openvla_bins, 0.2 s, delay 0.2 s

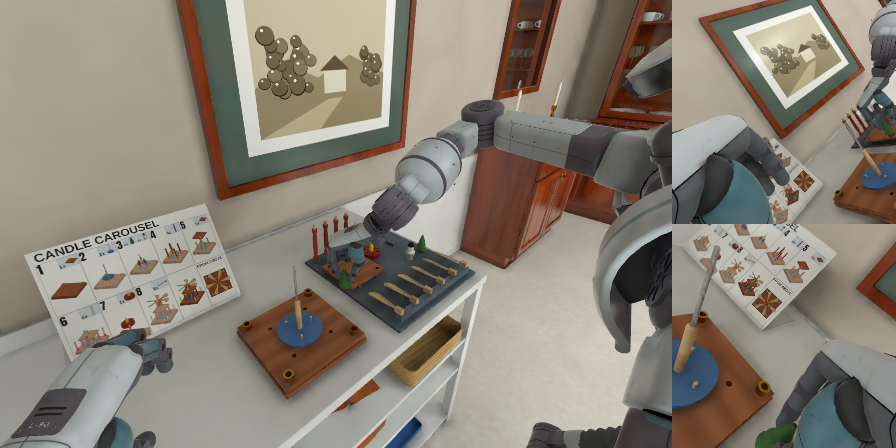R 23 137 889, -1 87 49, -88 -24 40, 6, tips 21 38 153, 24 74 155, 9 55 79. L -226 215 391, -5 52 85, 10 85 -51, 62, tips 22 -17 153, 30 -99 154, 6 -99 154. Camera 664, -2 -88 -47

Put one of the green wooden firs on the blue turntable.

105 140 108 128 140 135 0 128 128 128 128 128 128 128 128 128 128 128 128 128 128 128 132 128 128 128 128 128 128 128 128 128
